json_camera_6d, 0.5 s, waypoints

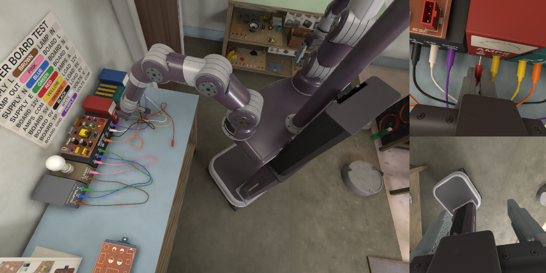R 506 -393 933, -3 44 90, 97 -20 13, 94. L -412 -99 946, -52 29 80, 19 -88 44, 11. Base. Camera 872, 4 -44 -90
{"right": {"position": [0.506, -0.393, 0.933], "rotation": [-0.235, -0.876, 0.422, 0.971, -0.198, 0.131], "gripper": 0.094}, "left": {"position": [-0.412, -0.099, 0.946], "rotation": [-0.835, -0.381, -0.396, 0.190, -0.876, 0.443], "gripper": 0.011}, "base": [0.000, 0.000, 0.000]}

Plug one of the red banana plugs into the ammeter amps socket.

{"right": {"position": [0.507, -0.393, 0.933], "rotation": [-0.235, -0.876, 0.421, 0.971, -0.198, 0.131], "gripper": 0.094}, "left": {"position": [-0.424, -0.101, 0.946], "rotation": [-0.834, -0.383, -0.397, 0.191, -0.876, 0.443], "gripper": 0.000}, "base": [0.000, 0.000, 0.000]}
